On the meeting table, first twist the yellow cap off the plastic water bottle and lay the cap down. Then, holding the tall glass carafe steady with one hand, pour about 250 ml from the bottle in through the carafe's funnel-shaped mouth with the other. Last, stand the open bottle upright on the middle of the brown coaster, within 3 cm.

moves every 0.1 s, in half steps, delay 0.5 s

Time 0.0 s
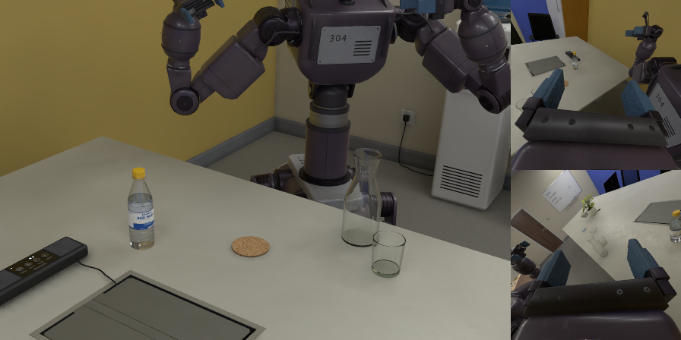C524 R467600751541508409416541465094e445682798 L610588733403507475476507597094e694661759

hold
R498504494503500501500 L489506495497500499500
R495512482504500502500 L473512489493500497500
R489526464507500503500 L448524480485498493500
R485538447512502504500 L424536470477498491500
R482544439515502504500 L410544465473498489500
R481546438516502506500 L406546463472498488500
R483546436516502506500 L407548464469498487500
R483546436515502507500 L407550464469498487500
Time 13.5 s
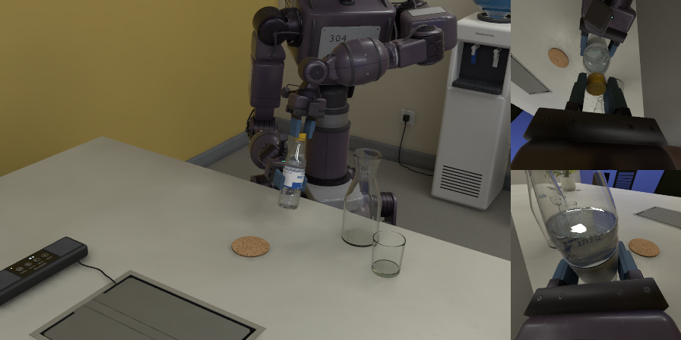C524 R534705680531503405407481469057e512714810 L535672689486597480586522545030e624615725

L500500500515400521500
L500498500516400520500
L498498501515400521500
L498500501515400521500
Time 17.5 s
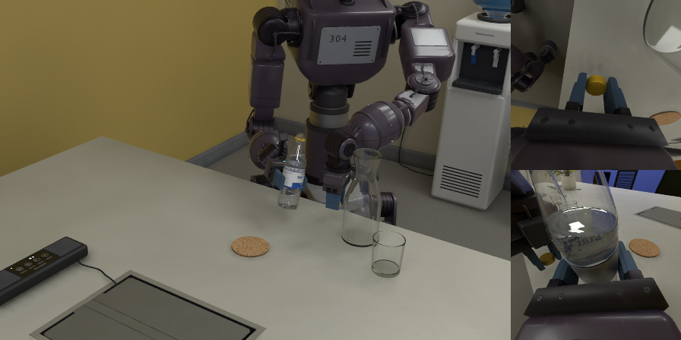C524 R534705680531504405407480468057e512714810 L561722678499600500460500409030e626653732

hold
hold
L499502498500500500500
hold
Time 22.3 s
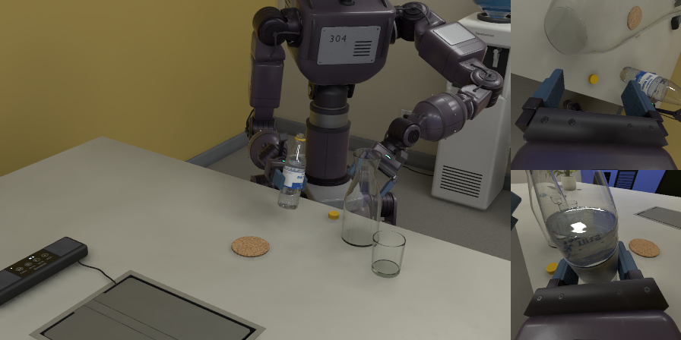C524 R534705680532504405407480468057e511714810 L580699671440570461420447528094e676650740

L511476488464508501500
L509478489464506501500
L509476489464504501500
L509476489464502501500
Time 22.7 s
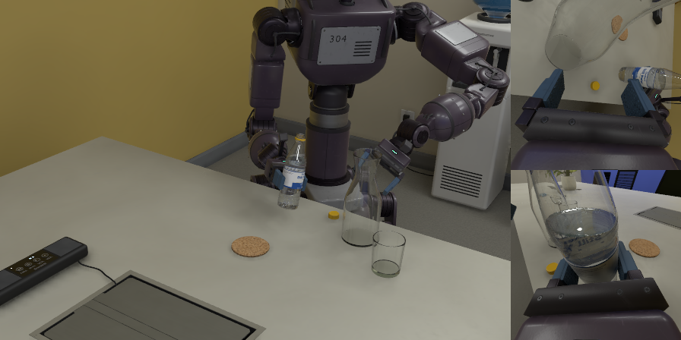C524 R534705680531504405407480468057e512714810 L583694668432557453427454550094e681650743

L508476487464500498500
L506478488463498496500
L506478488466496497500
L506484491473496497500
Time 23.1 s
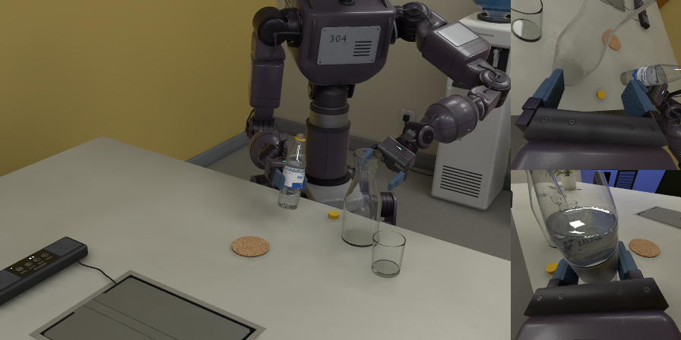C524 R534705680532504405407480468057e511714810 L585689666428542444431469565094e684653746

L504488495482496498500
L503494498490498500500
hold
hold
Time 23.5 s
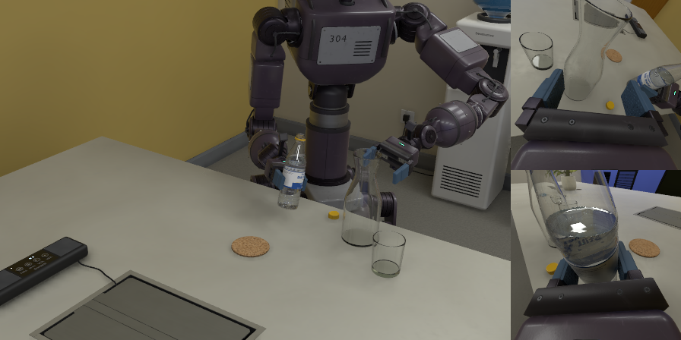C524 R534705680532504405407480468057e511714810 L587684663428527435431488572094e684663752

hold
R502498499 L499500498
R505496482499498503500 L492498491e485510496
R508492463499496506500 L482498481e473510489
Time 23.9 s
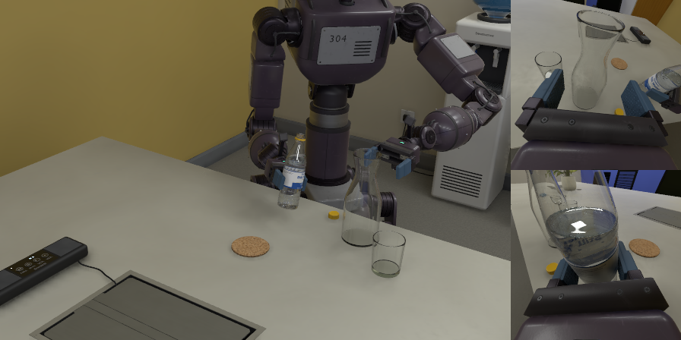C524 R534705680531504405407480468057e511714810 L588682662430518431429500571094e682670756

R515488437498492511500 L470500463e462496473
R520482416499488516500 L462494451e453482457
R523476406498486518500 L457494447e449476455
R523472406498486518500 L457498452e449474457
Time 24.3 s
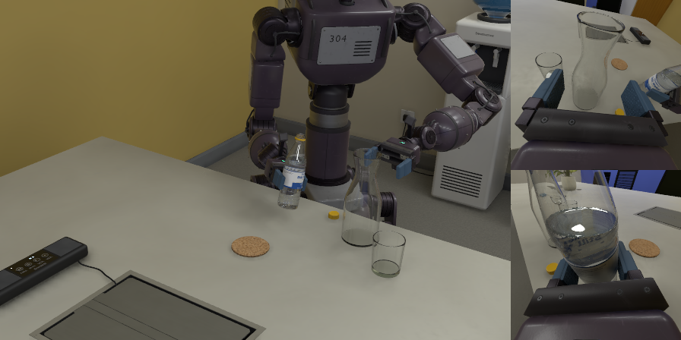C524 R534704680531504405407480468057e512714810 L588682662430518430429500571094e682670755

R525468410498486518500 L463496460e456474465
R526464411497486517500 L472500470500500500488e465480473
R526462411497486517500 L482500481e476488483
R528456413498486518500 L489500488500498500460e486492490
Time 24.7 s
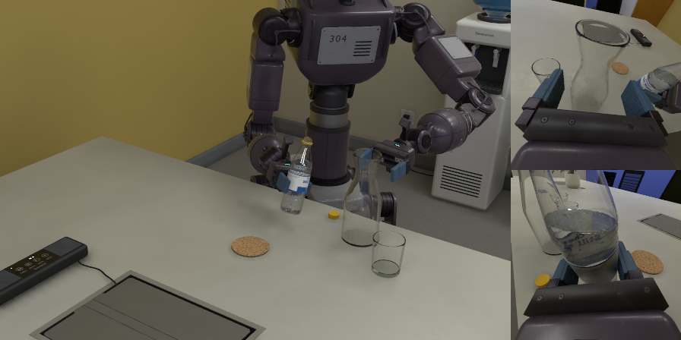C524 R536703669536505407410474464057e509714795 L583681656430517431430500571094e674669750

R530452416500486517500 L494498495e492496496
R528450420497488517500 Le497500499
R521454439493490522500
R514458461487494526500
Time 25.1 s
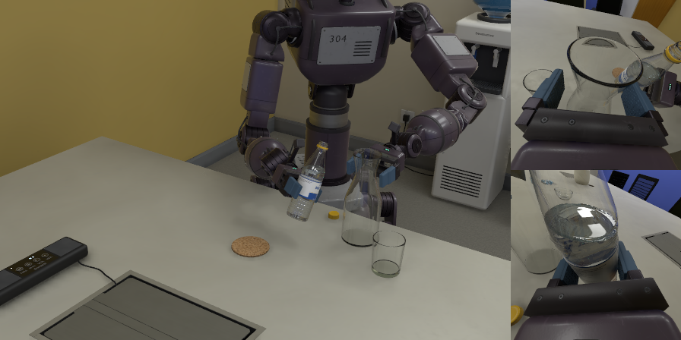C524 R542696647546509412420460455057e504709771 L573681646430518431430500571094e664664742

R506464481482496527500
R504468495479498526500 L501502502500500500492
R501470502478500528500
R502470503478500528500
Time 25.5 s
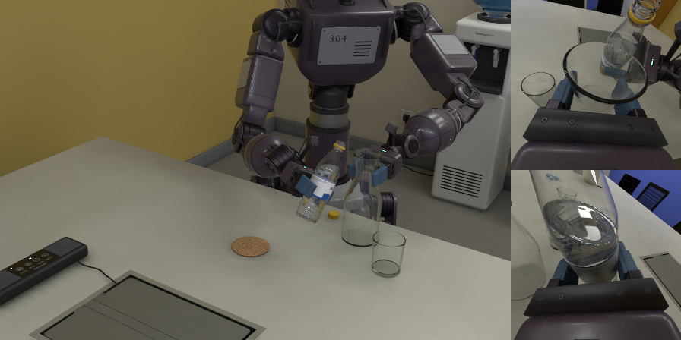C524 R548688630552514416430451448057e500699749 L572680644431517430429500570062e662663740

R501470502479500526500
R500472500481500522500
R503480501487500516500
R501486502491500511500
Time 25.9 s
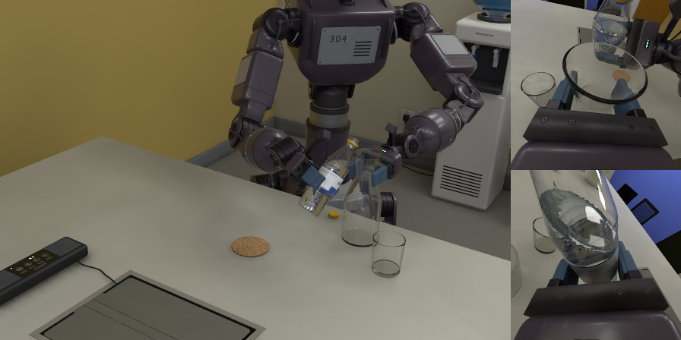C524 R550679623553515416445431453057e498693741 L572680644431517430429500571061e662663741

R500492500
hold
hold
hold
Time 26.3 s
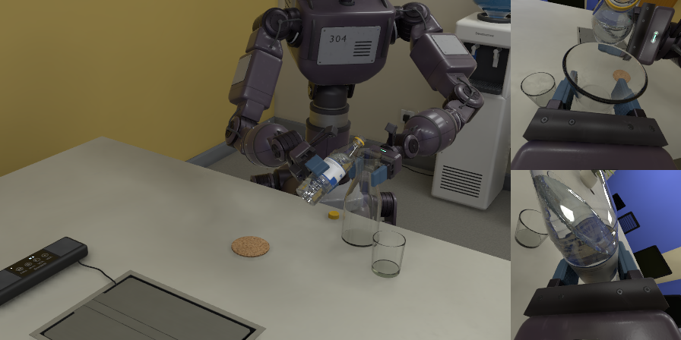C524 R550673623550512414460415465057e496692740 L571680644431517430429501571061e662663741

R498494504496500508500
R497488507490500514500
R494482502486500519500
R494478495481498522500
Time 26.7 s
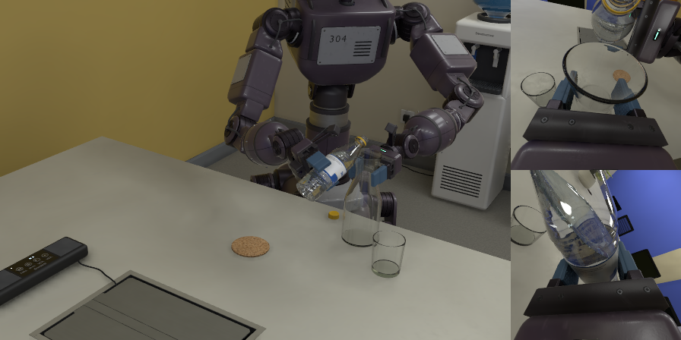C524 R551672623549511414465412469057e495691740 L571680644431517430429501571061e662663741

R493474493481498522500
R492476496485500520500
R496480498489500515500
R498482497491500511500
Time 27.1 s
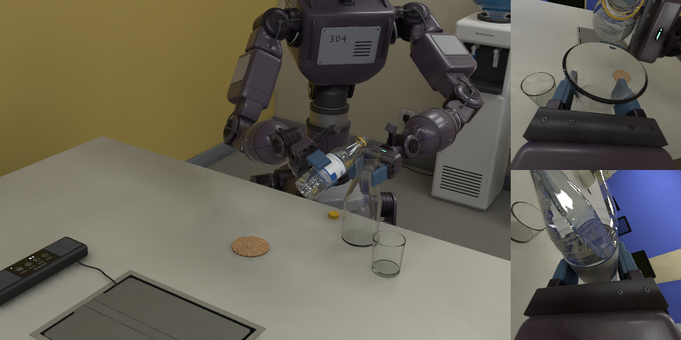C524 R550671623549511413468410471057e494691740 L571680644431517430429501571061e662663741

R499486498491500508500
R500486500493500507500
R500490500496500505500
R499492498498500504500
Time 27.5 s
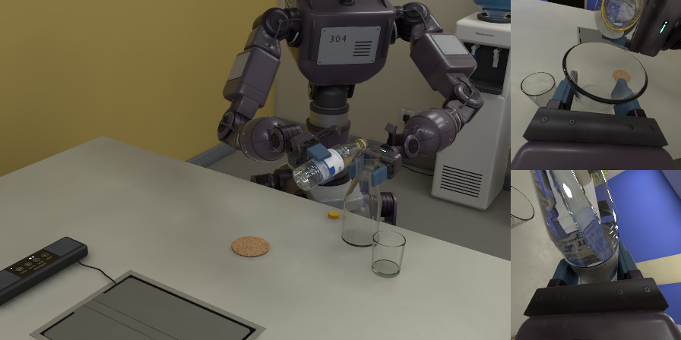C524 R548666622547508412485402483057e490688738 L571680644431517430429501571061e662663741

R500494500498500504500
R500494500
R500496500498500501500
hold
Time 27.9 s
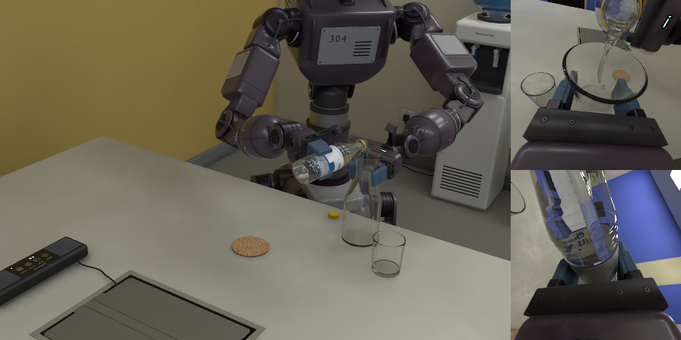C524 R548664622547506412492401489057e489686737 L571680644431517430429500571061e662663741

R500496500498500501500
hold
R500496500498500501500
R500496500498500501500
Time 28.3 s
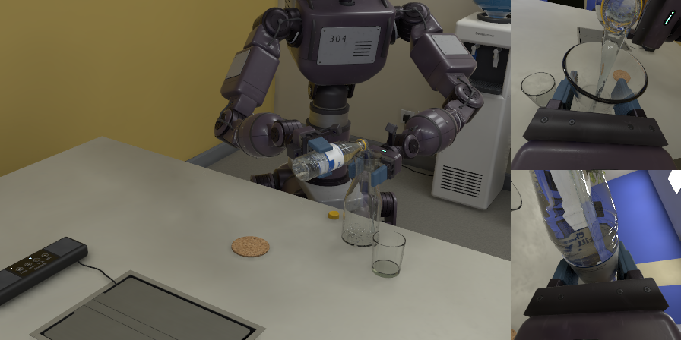C524 R548662622547506412496401491057e488685737 L571680644431517430429501571061e662663741

R500496500498500501500
R500496500498500501500
R500496500498500501500
R501496502498500501500
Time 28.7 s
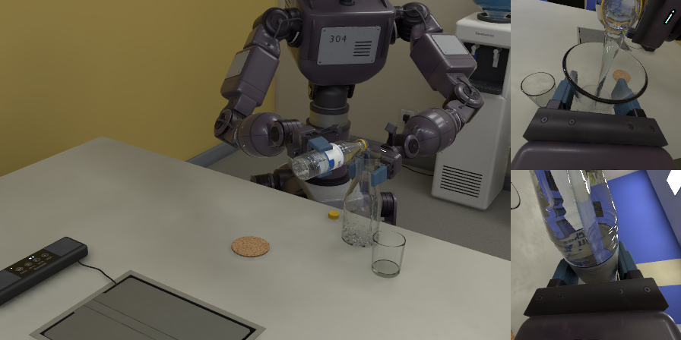C524 R548662622547505412497400492057e488685737 L571680644431517430429501571061e662663741

R501496502498500501500
R500496500498500501500
R500496500499500503500
R500496500
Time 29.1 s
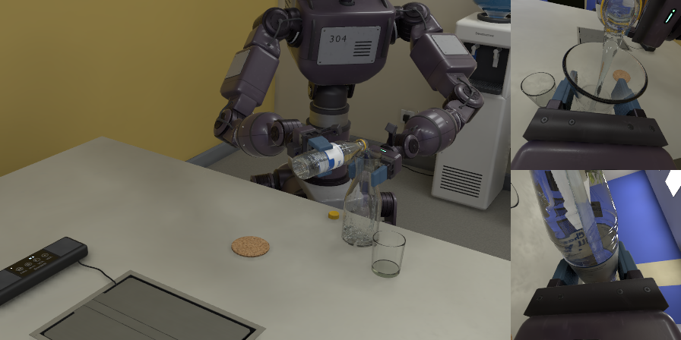C524 R548661622547505412498400493057e488685736 L571680644431517430429501571061e662663741

R500496500498500501500
hold
R500498500498500501500
R500496500
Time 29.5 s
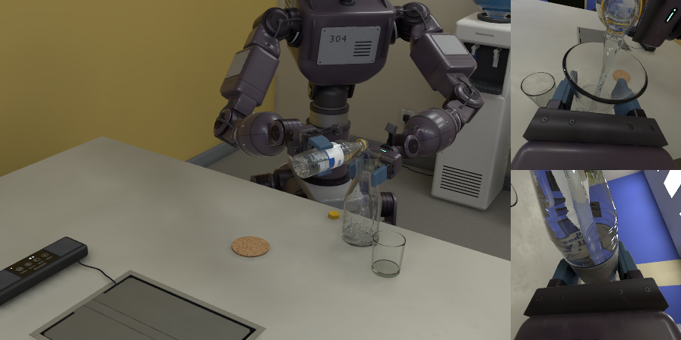C524 R548661622547504412499400494057e487685736 L571680644431517430429501571061e662663741

R500496500498500501500
R500496500
R500496500498500501500
hold
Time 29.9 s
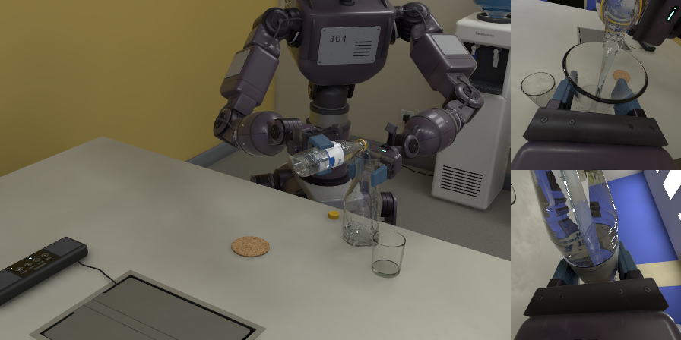C524 R548660622547504412500400495057e487685736 L571680644431517430429501571061e662663741

R500496500499500503500
hold
R500496500498500501500
hold
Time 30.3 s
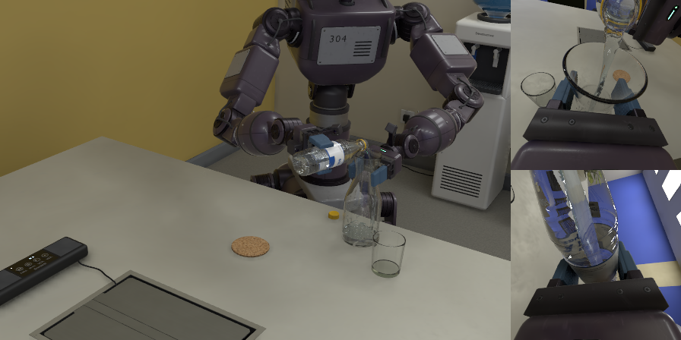C524 R548660622547504412501400496057e487684736 L571680644431517430429501571061e662663741

R500498500498500501500
R500496500
R500496500498500501500
hold
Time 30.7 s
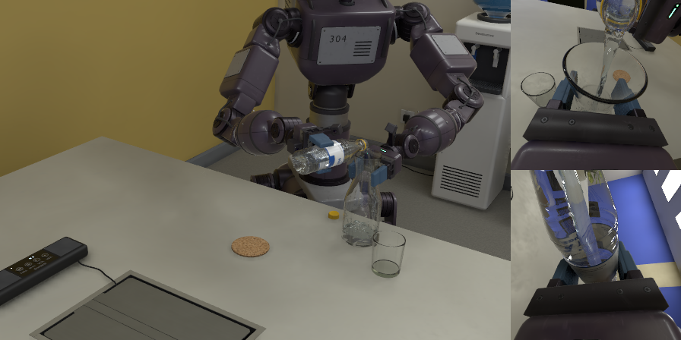C524 R548659622546504412503400497057e487684736 L571680644431517430429501571061e662663741

R501498502498500501500
R501496502499500503500
hold
R502496499498500501500
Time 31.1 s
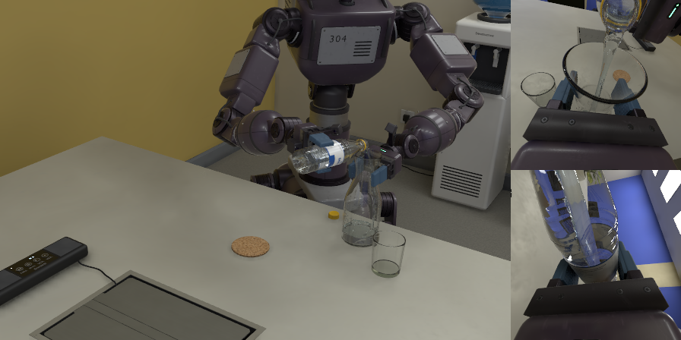C524 R548659621546504411504400498057e487684736 L571680644431517430429501571061e662663741

hold
R500496500498500501500
hold
R500496500498500501500
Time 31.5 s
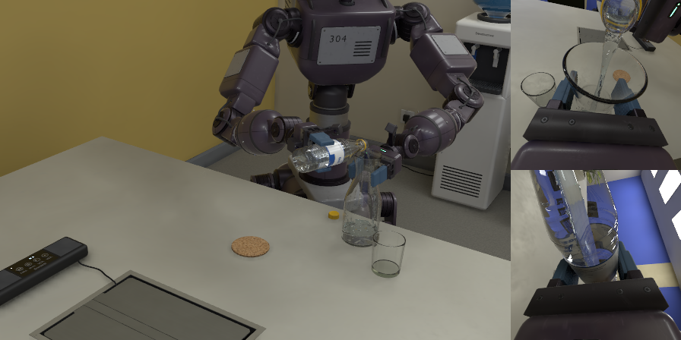C524 R548659622546503411505400499057e486684736 L571680644431517430429501571061e662663741

hold
R500498500498500501500
R500498500
R501496502499500503500
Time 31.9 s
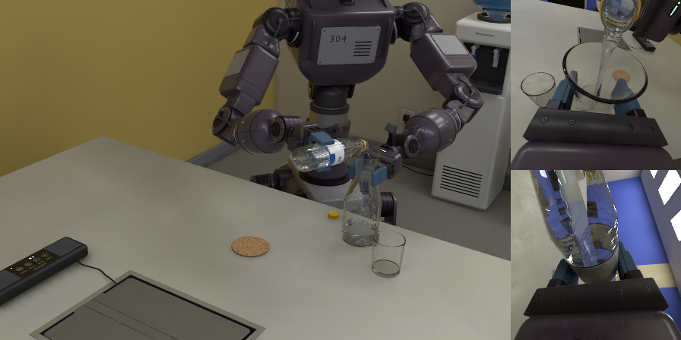C524 R548658622546503411506400499057e486683735 L571680644431517430429501571061e662663741

hold
hold
R502498499498500501500
hold
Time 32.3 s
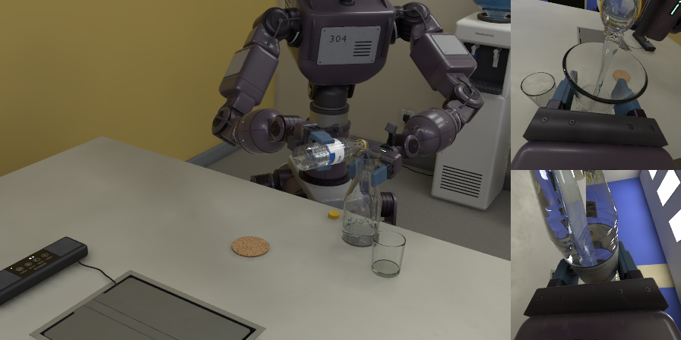C524 R548658622546503411507400501057e486683735 L571680644431517430429501571061e662663741

R503498501
R502502503501500497500
R505512504508500490500
R505524504515500483500
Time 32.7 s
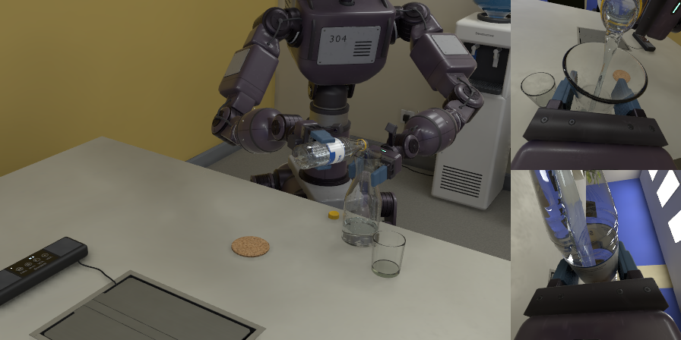C524 R548657622546503411508400501057e486683735 L571680644431517430429500571061e662663741

R505530504519500478500
R503532505521500474500
R506530505521500471500
R509528506521500471500
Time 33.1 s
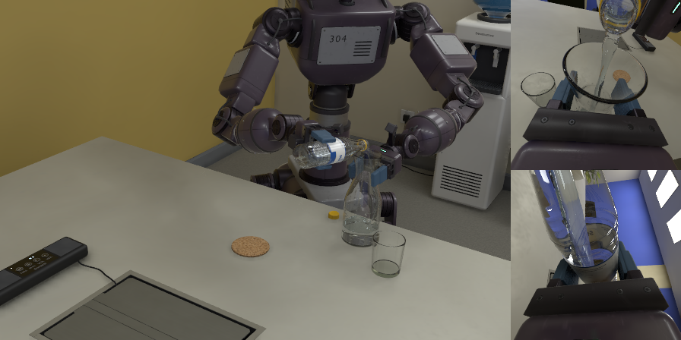C524 R548657622546502411508400502057e486683735 L571680644431517430429501571061e662663741

R510524508522500472500
R510520508521500474500
R510514508515502480500
R509510506511500485500
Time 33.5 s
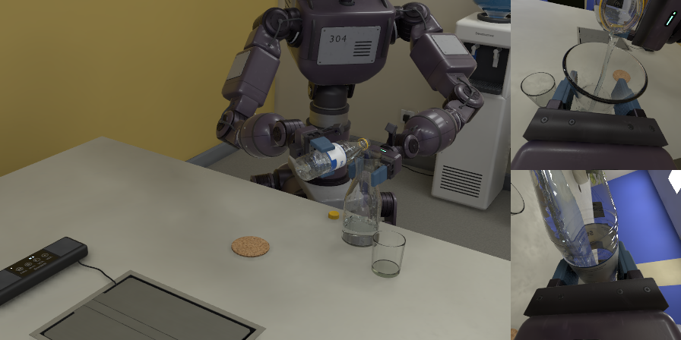C524 R549663623547507412492401489057e490687738 L571680644431517430429501571061e662663741

hold
hold
R501498502
hold
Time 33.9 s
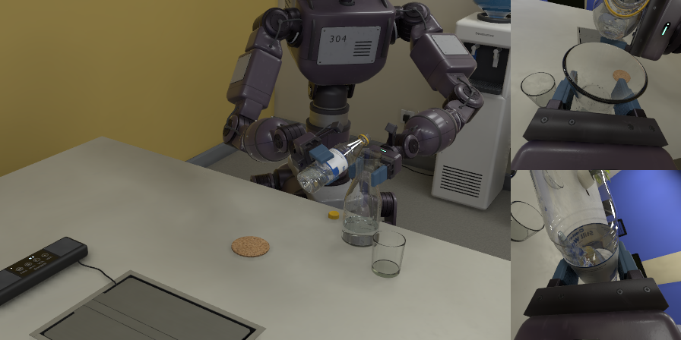C524 R551668624549510413471408473057e495691740 L571680644431517430429501571061e662663741

hold
R500500500
hold
hold
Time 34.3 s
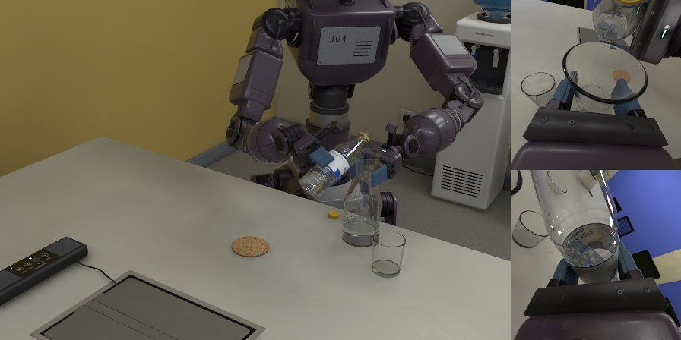C524 R553670625550512414465412468057e497692741 L571680644431517430429501571061e662663741

hold
hold
hold
hold
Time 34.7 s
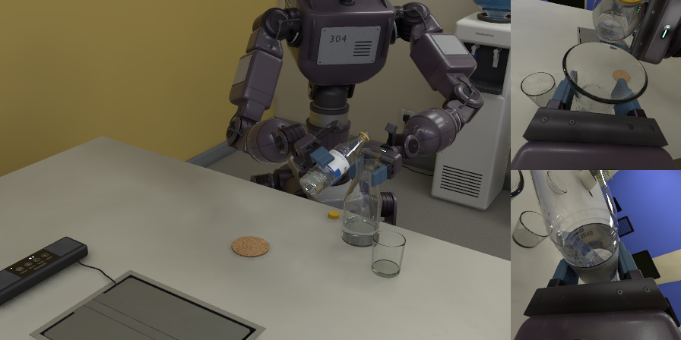C524 R553670625550512414465412468057e497692741 L571680644431517430429501571061e662663741

hold
hold
hold
hold
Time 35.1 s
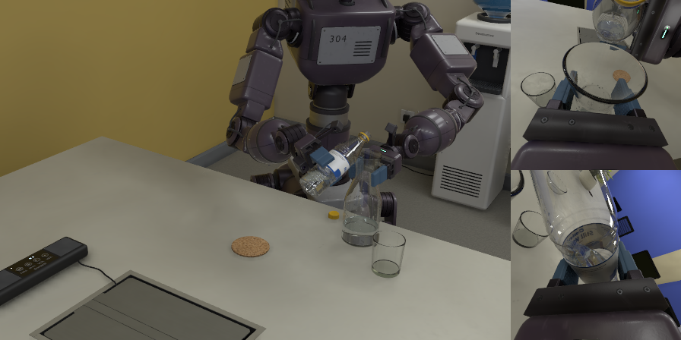C524 R553670625550512414465412468057e497692741 L571680644431517430429501571061e662663741

hold
hold
hold
hold
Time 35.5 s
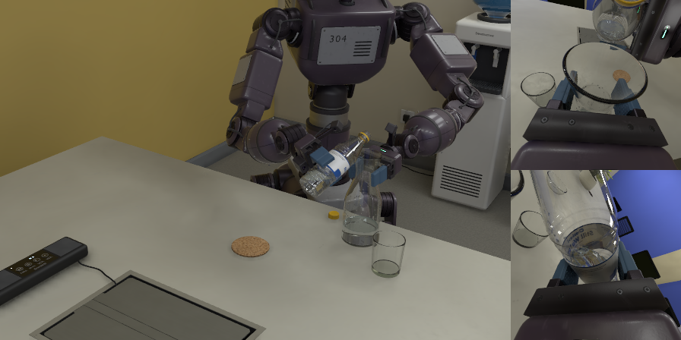C524 R553670625550512414465412468057e497692741 L571680644431517430429501571061e662663741

hold
hold
hold
hold
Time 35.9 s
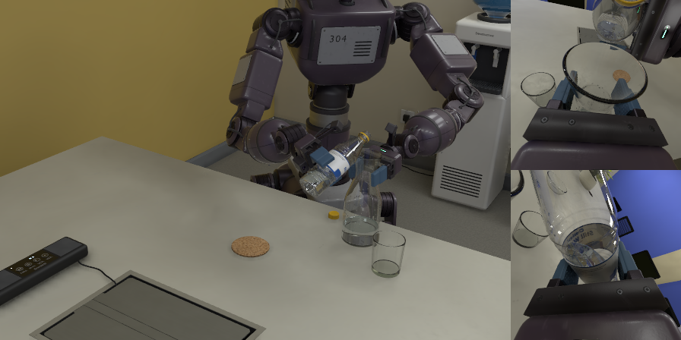C524 R553670625550512414465412468057e497692741 L571680644431517430429501571061e662663741

hold
hold
hold
hold
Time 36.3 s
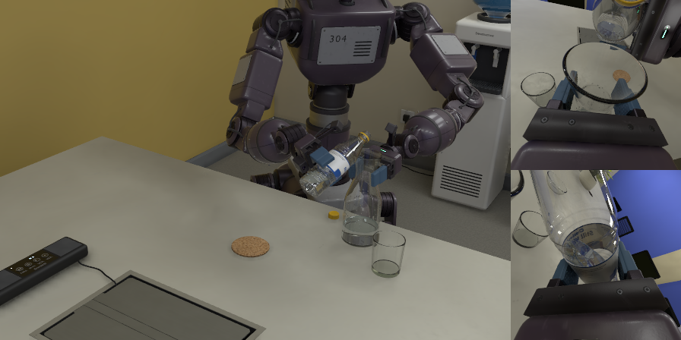C524 R553670625550512414465412468057e497692741 L571680644431517430429501571061e662663741

hold
hold
hold
hold
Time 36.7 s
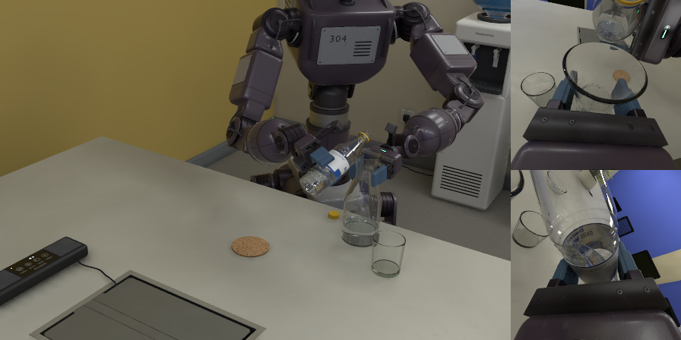C524 R553670625550512414465412468057e497692741 L571680644431517430429501571061e662663741

hold
hold
hold
hold
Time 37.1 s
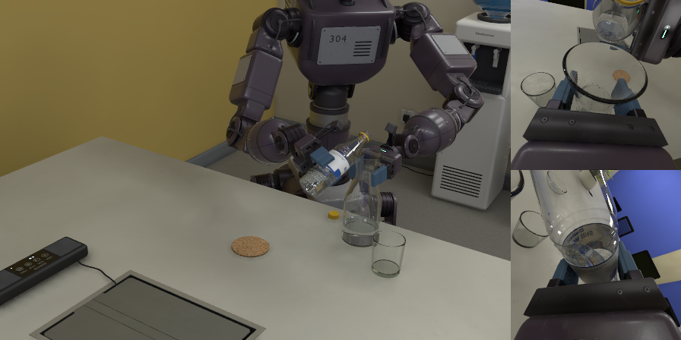C524 R553670625550512414465412468057e497692741 L571680644431517430429501571061e662663741

hold
hold
hold
hold
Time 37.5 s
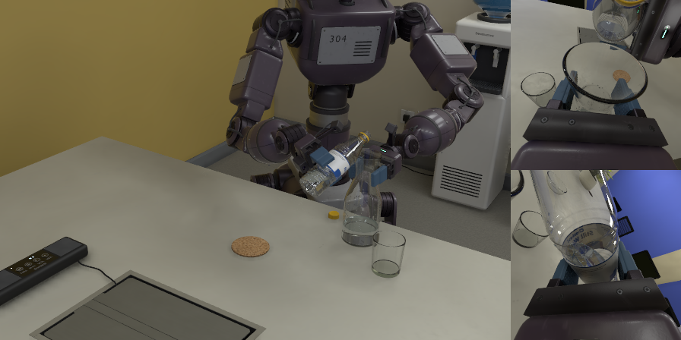C524 R553670625550512414465412468057e497692741 L571680644431517430429501571061e662663741

hold
hold
hold
hold
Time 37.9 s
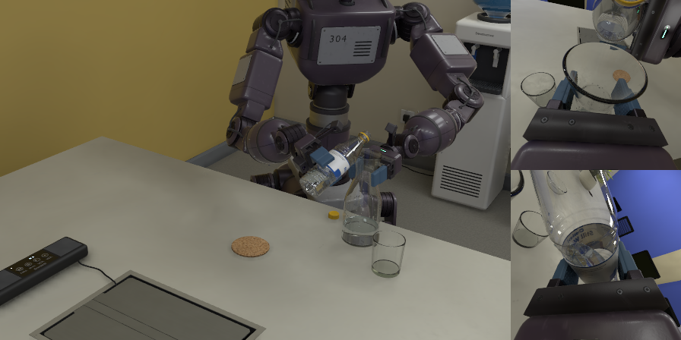C524 R553670625550512414465412468057e497692741 L571680644431517430429501571061e662663741

hold
hold
hold
R499506498504500495500
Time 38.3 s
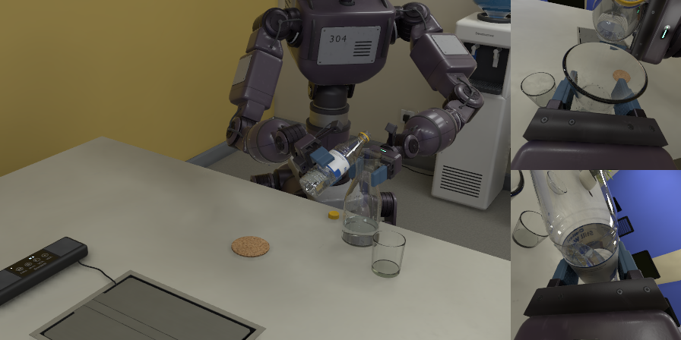C524 R553670625550512414465412468057e497692741 L571680644431517430429501571061e662663741

R499512498509502489500
R497522499515502480500
R496530498519500475500
R493534497522500472500
